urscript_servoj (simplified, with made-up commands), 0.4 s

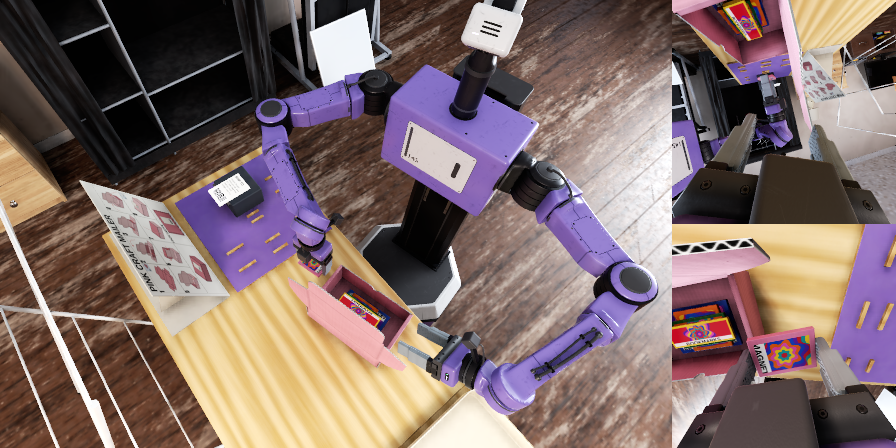R joints 85 39 91 102 -59 -107 94, 491 -116 938, -1 2 -100, 5 -100 -2, 74. L joints 101 67 75 88 3 -79 92, 542 219 1083, 4 -92 -40, 91 -13 39, 67. Torso joints 758. Base. Camera 841 223 2000, -39 -30 -87, -63 77 2
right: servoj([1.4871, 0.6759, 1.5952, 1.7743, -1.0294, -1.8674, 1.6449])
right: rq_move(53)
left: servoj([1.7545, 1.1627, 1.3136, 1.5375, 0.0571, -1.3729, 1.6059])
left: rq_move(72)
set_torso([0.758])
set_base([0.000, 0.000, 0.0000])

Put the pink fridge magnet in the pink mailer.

right: servoj([1.5111, 0.2685, 1.5512, 1.4997, -1.0329, -1.8531, 1.7737])
right: rq_move(76)
left: servoj([1.6854, 1.1400, 1.3333, 1.5369, 0.1765, -1.2298, 1.5871])
